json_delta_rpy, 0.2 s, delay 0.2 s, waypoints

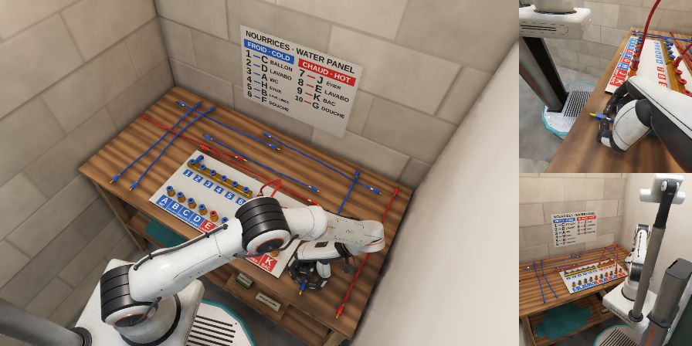R 293 -405 4, -48 5 -87, 26 96 -9, 0, tips 24 50 155, 26 81 157, 9 62 92, -14 58 82, -30 58 74. Base. Camera -95 -352 1124, 58 14 -80, 24 -97 0

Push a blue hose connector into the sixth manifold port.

{"arm": {"position": {"x": -0.8, "y": -0.2, "z": 7.8}, "rotation": {"roll": -0.1, "pitch": -0.1, "yaw": -0.5}, "thumb": {"thumb_x": 1.9, "thumb_y": 11.5, "thumb_z": -5.5}, "index": {"index_x": 1.6, "index_y": -10.0, "index_z": -5.5}, "middle": {"middle_x": 0.0, "middle_y": 1.6, "middle_z": -2.4}, "ring": {"ring_x": -0.5, "ring_y": 0.5, "ring_z": -1.4}, "little": {"little_x": 0.3, "little_y": 0.3, "little_z": -1.0}}, "base": {"forward": 0.1, "left": 0.0, "turn_left": 0.0}}
